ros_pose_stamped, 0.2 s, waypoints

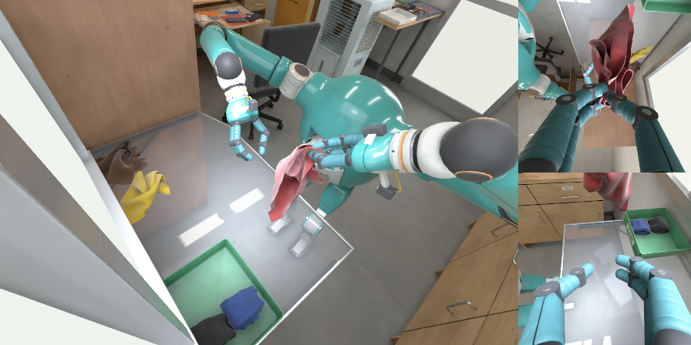R 453 -74 1073, 18 72 -67, 98 -19 6, 31, tips 0 -24 146, 12 23 147, -12 23 147. L 474 105 1239, 0 -74 -67, 100 -5 6, 0, tips 0 7 146, 12 -4 147, -12 -3 148. Base. Camera 814 228 1574, -50 -38 -78, -71 69 12
right_pose: {position: {x: 0.4526, y: -0.0737, z: 1.0727}, orientation: {x: -0.696, y: -0.593, z: -0.330, w: 0.235}}
right_gripper: {position: 0.0305}
right_thumb: {thumb_x: 0.0000, thumb_y: -0.0243, thumb_z: 0.1455}
right_index: {index_x: 0.0115, index_y: 0.0234, index_z: 0.1468}
right_middle: {middle_x: -0.0115, middle_y: 0.0233, middle_z: 0.1468}
left_pose: {position: {x: 0.4745, y: 0.1051, z: 1.2388}, orientation: {x: 0.671, y: 0.619, z: -0.277, w: 0.298}}
left_gripper: {position: 0.0000}
left_thumb: {thumb_x: 0.0000, thumb_y: 0.0075, thumb_z: 0.1461}
left_index: {index_x: 0.0115, index_y: -0.0036, index_z: 0.1473}
left_middle: {middle_x: -0.0115, middle_y: -0.0033, middle_z: 0.1478}
base: {forward: 0.0000, left: 0.0000, turn_left: 0.000}

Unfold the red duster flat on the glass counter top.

right_pose: {position: {x: 0.4526, y: -0.0738, z: 1.0730}, orientation: {x: -0.696, y: -0.597, z: -0.325, w: 0.232}}
right_gripper: {position: 0.0304}
right_thumb: {thumb_x: 0.0000, thumb_y: -0.0244, thumb_z: 0.1453}
right_index: {index_x: 0.0115, index_y: 0.0243, index_z: 0.1470}
right_middle: {middle_x: -0.0115, middle_y: 0.0232, middle_z: 0.1469}
left_pose: {position: {x: 0.4743, y: 0.1050, z: 1.2384}, orientation: {x: 0.672, y: 0.619, z: -0.276, w: 0.299}}
left_thumb: {thumb_x: 0.0000, thumb_y: -0.0179, thumb_z: 0.1317}
left_index: {index_x: 0.0115, index_y: 0.0164, index_z: 0.1365}
left_middle: {middle_x: -0.0115, middle_y: 0.0186, middle_z: 0.1361}
base: {forward: 0.0000, left: 0.0001, turn_left: 0.000}
